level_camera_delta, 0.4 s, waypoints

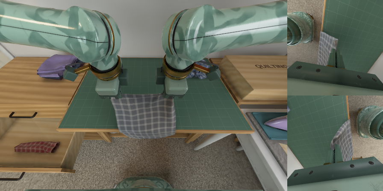R 78 286 236, 0 98 19, 0 19 -98, 3. L -87 288 234, 0 98 18, 1 -18 98, 2. Base. Head 0 52. Camera 1281, 0 78 62, 100 0 0

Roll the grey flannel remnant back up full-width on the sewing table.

R500540560509500500502 L500541560509500499501 B500500500 E500500
